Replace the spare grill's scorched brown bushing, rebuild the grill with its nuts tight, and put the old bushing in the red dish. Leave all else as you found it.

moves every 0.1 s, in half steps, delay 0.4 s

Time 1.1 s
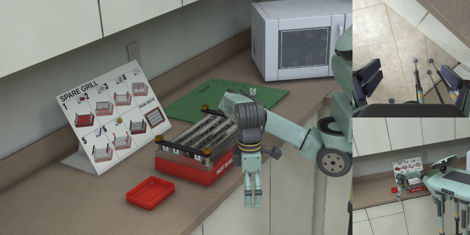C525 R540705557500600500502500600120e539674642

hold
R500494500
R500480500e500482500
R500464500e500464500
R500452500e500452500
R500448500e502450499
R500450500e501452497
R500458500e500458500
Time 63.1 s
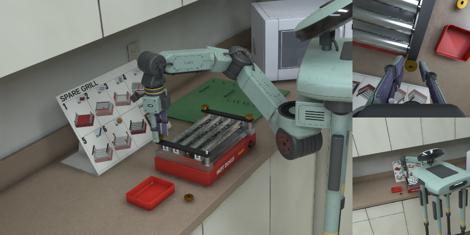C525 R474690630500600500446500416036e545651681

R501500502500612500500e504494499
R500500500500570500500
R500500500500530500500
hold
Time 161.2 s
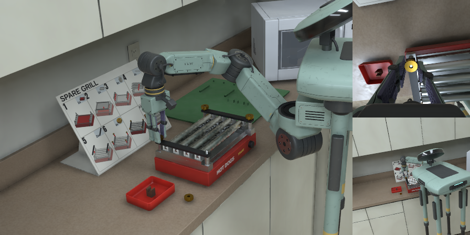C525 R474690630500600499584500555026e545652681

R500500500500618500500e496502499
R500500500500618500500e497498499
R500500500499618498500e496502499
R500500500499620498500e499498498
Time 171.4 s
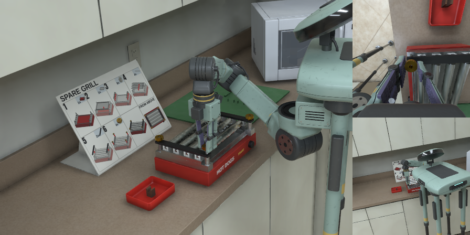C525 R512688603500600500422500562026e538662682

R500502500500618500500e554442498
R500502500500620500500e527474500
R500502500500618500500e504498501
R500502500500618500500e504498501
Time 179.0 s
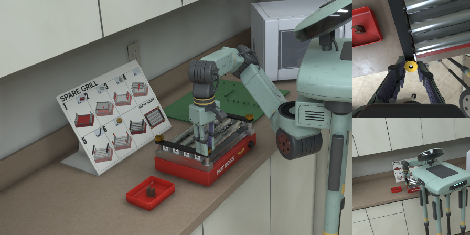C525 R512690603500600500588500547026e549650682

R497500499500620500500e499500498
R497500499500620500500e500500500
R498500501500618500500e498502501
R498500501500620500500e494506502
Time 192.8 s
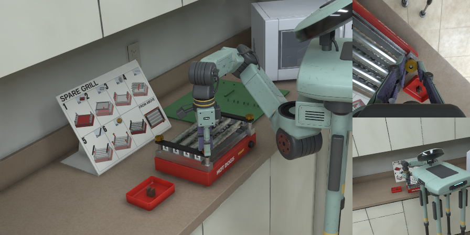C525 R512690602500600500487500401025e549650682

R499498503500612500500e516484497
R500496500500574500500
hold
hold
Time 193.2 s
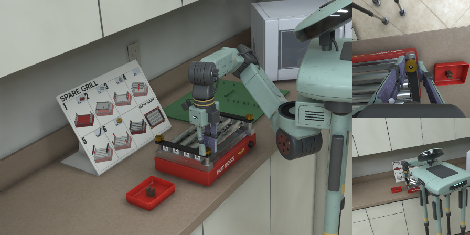C525 R512691603500600500418500443026e549650682

hold
R500496500500530500500e513484496
R500496500500554500500e518480496
R500496500500548500500
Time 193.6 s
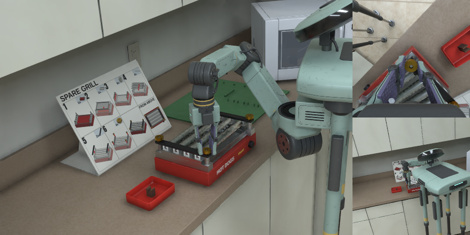C525 R512691603500600500402500482026e552647682

hold
hold
hold
R500496500500502500515
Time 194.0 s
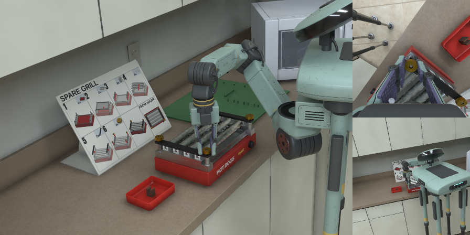C525 R512691603500600500400500505026e554645681

R500496500500502500510
hold
hold
R500494500
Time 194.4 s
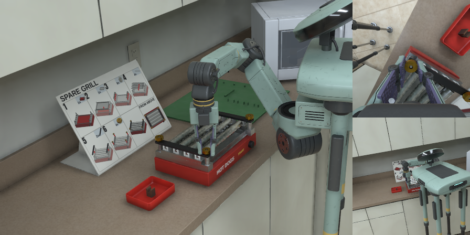C525 R512691603500600500400500509027e554644681

R500482500e497500499
R501466497500496500500
R504452492500490500500
R511448475500476500524
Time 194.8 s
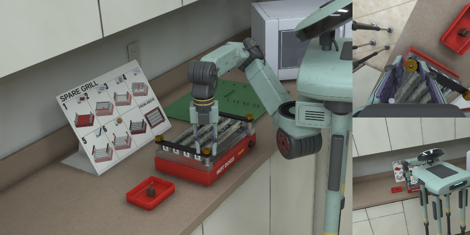C525 R512690603500600500400500509036e555644681

R521454455500458500500
R529464438500442500500e445496465
R532470429500432500500e434498456
R528476436500440500500e440498458
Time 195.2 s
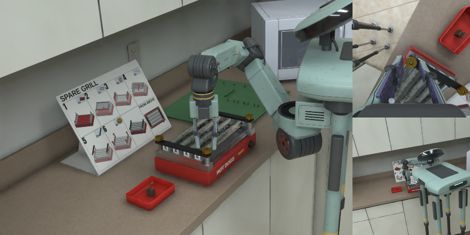C525 R512682602500600500400500505036e553642679

R521484455500458500500
R512492477500476500500
R505496490
hold
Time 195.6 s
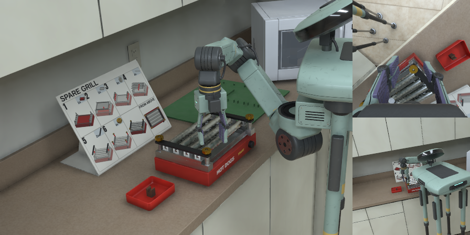C525 R518675589500600500407500464060e541641671

R500500500
hold
hold
hold
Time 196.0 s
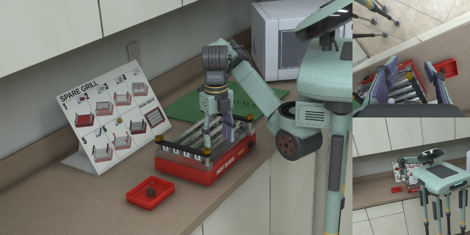C525 R520673584500600500413500450060e539640668

hold
hold
hold
hold
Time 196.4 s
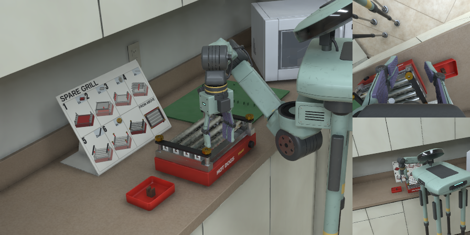C525 R520673584500600500413500450060e539641668

hold
hold
hold
hold
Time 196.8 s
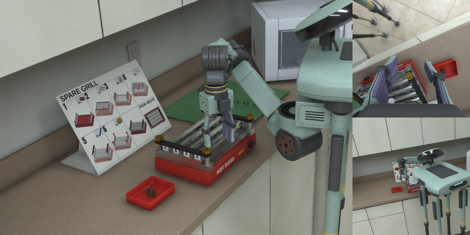C525 R520673584500600500413500450060e539641668

hold
hold
hold
hold
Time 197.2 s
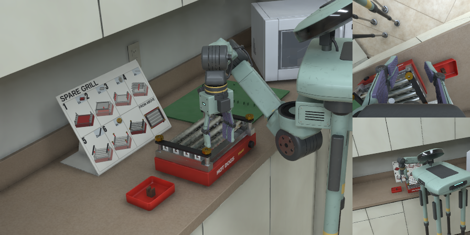C525 R520673584500600500413500450060e539641668

done
